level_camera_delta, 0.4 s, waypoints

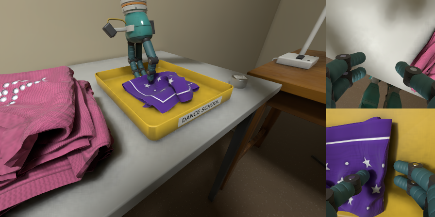R -50 142 377, 11 98 -15, -60 19 78, 33, tips 0 -24 146, 12 26 148, -12 26 148. L -359 -33 -18, -6 100 7, 46 -4 89, 40, tips 0 29 146, 12 -28 147, -12 -28 147. Base. Head -37 34. Camera 173, 0 57 82, 100 0 0

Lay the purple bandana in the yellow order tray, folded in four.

R522438481513499510498t500500500i500498499m500498499 L500500500500500500501t500500500i500500500m500500500 B500500500
